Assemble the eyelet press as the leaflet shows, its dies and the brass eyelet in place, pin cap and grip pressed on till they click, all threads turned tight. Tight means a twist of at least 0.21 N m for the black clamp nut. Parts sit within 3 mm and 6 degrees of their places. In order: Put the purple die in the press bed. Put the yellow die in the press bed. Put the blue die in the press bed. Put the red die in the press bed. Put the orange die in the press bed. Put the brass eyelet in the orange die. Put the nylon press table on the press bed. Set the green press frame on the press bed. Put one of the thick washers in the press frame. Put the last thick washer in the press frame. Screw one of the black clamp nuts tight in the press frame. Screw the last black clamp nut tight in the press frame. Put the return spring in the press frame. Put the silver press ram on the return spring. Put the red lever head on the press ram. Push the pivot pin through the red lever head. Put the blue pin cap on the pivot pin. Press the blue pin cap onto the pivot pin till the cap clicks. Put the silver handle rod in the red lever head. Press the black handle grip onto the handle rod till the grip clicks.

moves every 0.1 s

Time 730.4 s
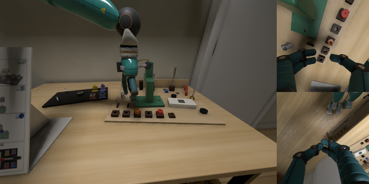C526 R589480228501600501420500560000t500493645i512503646m488503646e614441160 L495541326499600501531501405031t500525629i512477631m488477631e424455324 E537526

L541498467499506500500e540503508
L543504475499505500500e544505507
L545512486499504500500
L541519502499503499500
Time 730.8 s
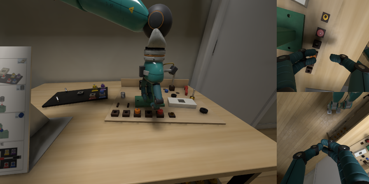C526 R589480228501600501420500560000t500493645i512503646m488503646e614441160 L513544317499600500524500403031t500525629i512477631m488477631e443458328 E537526

L534522515
L523520516
L514513511
L507506506
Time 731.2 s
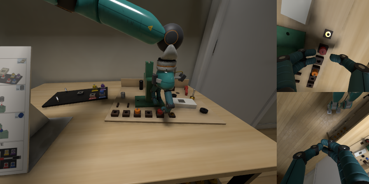C526 R589480228501600501420500560000t500493645i512503646m488503646e614441160 L522551323500600499523500403031t500525629i512477631m488477631e453464327 E537526

hold
hold
hold
hold
L500504500
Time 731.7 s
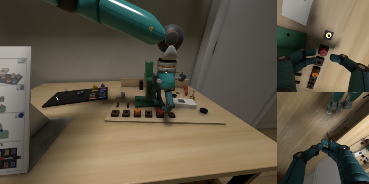C526 R589480228501600501420500560000t500493645i512503646m488503646e614441160 L523551323500600500523500403031t500525629i512477631m488477631e453465327 E537526

L500508499
L499512499
L499513499
L499511499
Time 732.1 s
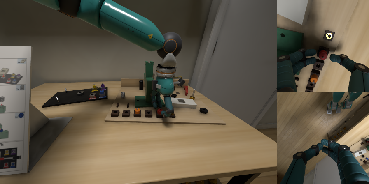C526 R589480228501600501420500560000t500493645i512503646m488503646e614441160 L522556323500600500523500403031t500525629i512477631m488477631e454467327 E537526

L500507500
L500504501
hold
hold
Lt500494500i500504500m500505500
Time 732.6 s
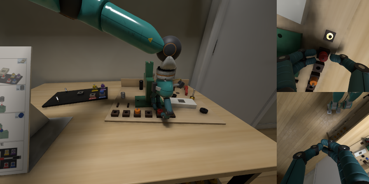C526 R589480228501600501420500560000t500493645i512503646m488503646e614441160 L522558323500600500523500403031t500525629i512477631m488477631e454469327 E537526

Li500505500
Lt500494500i500505500m500505500
Li500505500m500505500
Lt500498500i500505500m500505500
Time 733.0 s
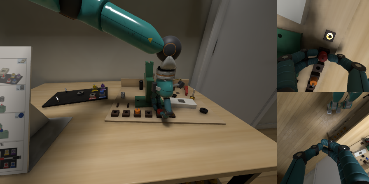C526 R589480228501600501420500560000t500493645i512503646m488503646e614441160 L522558323500600500523500403020t500519630i512482631m488482631e454469327 E537526

Lt500503500i500505500m500505500
Li500505500m500505500
Li500505500m500505500
Lt500496499i500501499m500502499
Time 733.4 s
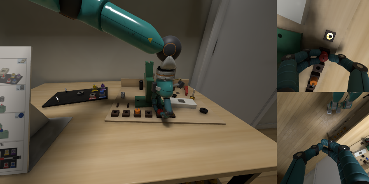C526 R589480228501600501420500560000t500493645i512503646m488503646e614441160 L522558323500600500523500403017t500522630i512487631m488488631e454469327 E537526

Lt500493498i500502498m500502498
Lt500491497i500503497m500503497
Li500504497m500504497
Li500506497m500506497
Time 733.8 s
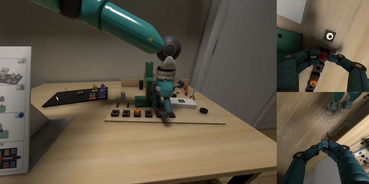C526 R589480228501600501420500560000t500493645i512503646m488503646e614441160 L522558323500600500523500403014t500518629i512487630m488487631e454469327 E537526

Li500507497m500507497
hold
L500499500
L500494500
L498488500
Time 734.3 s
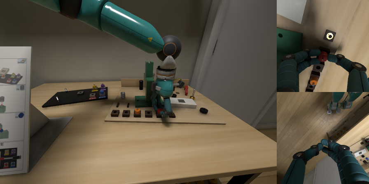C526 R589480228501600501420500560000t500493645i512503646m488503646e614441160 L522557323500600500523500403013t500518629i512487631m488487631e454468327 E537526

L486478497
L472472493
L461471494e460475500
L455476498500500500500e455476497
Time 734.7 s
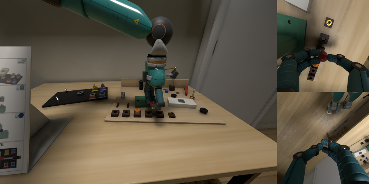C526 R589480228501600501420500560000t500493645i512503646m488503646e614441160 L512546321500600500523500403013t500518629i512487631m488488631e443460328 E537526

L453485509
L452496520499499501500
L453501526
L454502529500499500500
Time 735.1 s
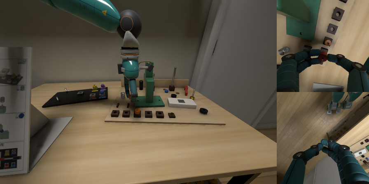C526 R589480228500600501420500560000t500493645i512503646m488503646e614441160 L491543328500600500524500403013t500518629i512487631m488488631e422455324 E537526

L454502529500498500500
L453502529
L453503529500499501500
L454503529500499501500e476494487
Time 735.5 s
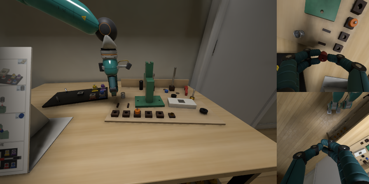C526 R589480228501600501420500560000t500493645i512503646m488503646e614441160 L471544340500600500526500403013t500518629i512487631m488488631e407453318 E537526

L455502529500499501500e478494487
L454502529501498500500e480495487
L453503529e484496489
L455503528500499500500
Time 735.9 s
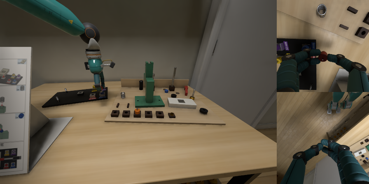C526 R589480227501600501420500560000t500493645i512503646m488503646e614441160 L451545353500600501528501404013t500518629i512487631m488488631e399451313 E537526

L459508525500499501500
L466511522
L479515513
L492514505
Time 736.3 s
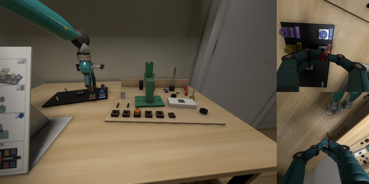C526 R589480228501600501420500560000t500493645i512503646m488503646e614441160 L436550362499600500529500404013t500518629i512487631m488488631e397453312 E537526

L499509501
hold
hold
hold
hold
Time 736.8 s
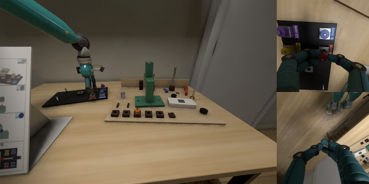C526 R589480228501600501420500560000t500493645i512503646m488503646e614441160 L436552362499600501529501404013t500518629i512487631m488488631e397454312 E537526

L500501500502499501500
L501502499505499503500
L501504498505500503500
L501505499
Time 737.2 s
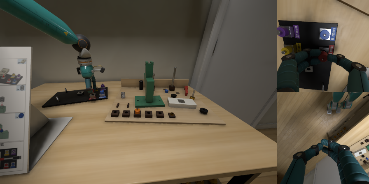C526 R589480228501600501420500560000t500493645i512503646m488503646e614441160 L436553362496600506530507405013t500518629i512487631m488488631e397453312 E537526

L500506500
L500506500
L500506500
L500505500
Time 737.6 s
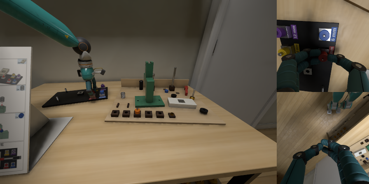C526 R589480228501600501420500560000t500493645i512503646m488503646e614441160 L436556362496600506530507405013t500518629i512487631m488488631e398454313 E537526

L500505500
L500506500
hold
L500500500
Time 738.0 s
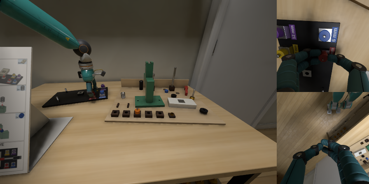C526 R589480228501600501420500560000t500493645i512503646m488503646e614441160 L436557362496600506530507405013t500518629i512487631m488488631e398455313 E537526

hold
hold
hold
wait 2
Lt500495499i500505497m500505497
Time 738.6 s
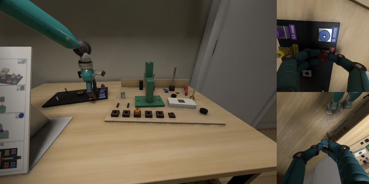C526 R589480228501600501420500560000t500493645i512503646m488503646e614441160 L436557362496600506529507405013t500518629i512487631m488488631e398455313 E537526

Lt500498500i500502499m500502499
Lt500501500i500499500m500499500
Lt500502500i500498500m500498500
Lt500504500i500496500m500497500
Lt500504500i500496500m500496500
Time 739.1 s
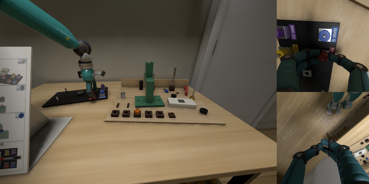C526 R589480228501600501420500560000t500493645i512503646m488503646e614441160 L436557362496600506529507405019t500521629i512484631m488485631e398455313 E537526

Lt500504500
Li500498500
Lt500499500i500498500m500497500
Li500498500
Lt500499500i500497500m500496500
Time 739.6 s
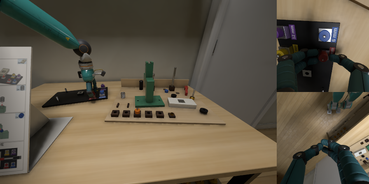C526 R589480228501600501420500560000t500493645i512503646m488503646e614441160 L436557362496600506529507405024t500522629i512481631m488481631e398455313 E537526

L500499499
L500497499
L500491500
L502485499t500502500i500497499m500497499
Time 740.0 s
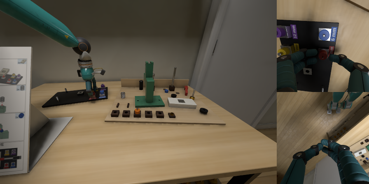C526 R589480228501600501420500560000t500493645i512503646m488503646e614441160 L436554362496600506529507405026t500522629i512479631m488479631e398454313 E537526

L506475496
L512468492i500498500
L526478484499501500500m500499500
L540492476499502499500
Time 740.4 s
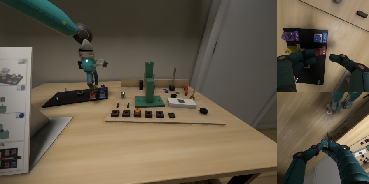C526 R589480228501600501420500560000t500493645i512503646m488503646e614441160 L445545356497600506529506404030t500524629i512477631m488476630e396451311 E537526

L547500472498502499500
L548501471
L548502471498501499500e523504515
L548501471
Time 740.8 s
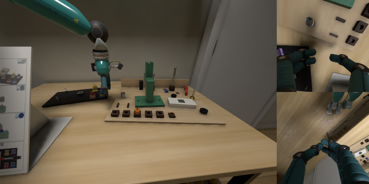C526 R589480228501600501420500560000t500493645i512503646m488503646e614441160 L465545344498600504527504404031t500524629i512477631m488476630e403453316 E537526

L548501471498502499500
L547502471
L547501472499502499500
L547501472498502499500
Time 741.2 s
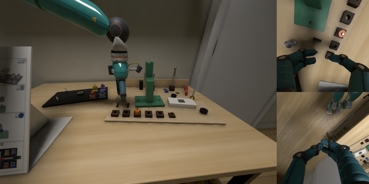C526 R589480228501600501420500560000t500493645i512503646m488503646e614441160 L486545332499600502524502403031t500524629i512477631m488476630e417456323 E537526

L544505474e538508512
L538509477499501499500e536508509
L524512485
L510514494
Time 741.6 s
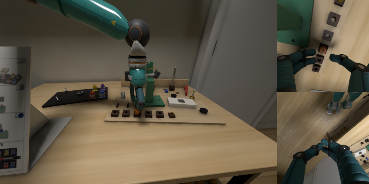C526 R589480228501600501420500560000t500493645i512503646m488503646e614441160 L500549323500600500523500403031t500524629i512477631m488476630e431460327 E537526

L501511499
hold
L500500500
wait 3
L499503500
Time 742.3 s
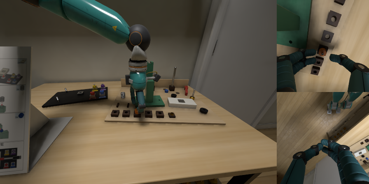C526 R589480228501600501420500560000t500493645i512503646m488503646e614441160 L500551323500600500523500403031t500524629i512477631m488476630e432462327 E537526

L499507500
L499512500
L498515500
L499512500500500499500
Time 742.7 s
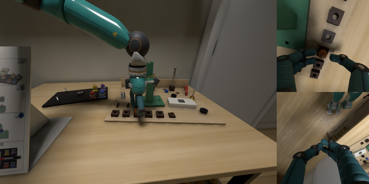C526 R589480228501600501420500560000t500493645i512503646m488503646e614441160 L499556323500600500523500403031t500524629i512477631m488476630e432464327 E537526

L500507500
L500503500
hold
hold
Lt500495500i500505500m500505500
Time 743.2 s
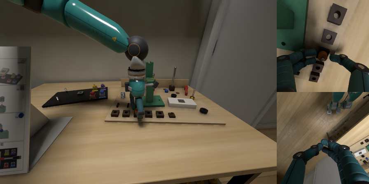C526 R589480228501600501420500560000t500493645i512503646m488503646e614441160 L499558323501600500523500403031t500524629i512477631m488476630e432465327 E537526

hold
Lt500495500i500505500m500505500
Li500505500m500505500
Lt500498500i500505500m500505500
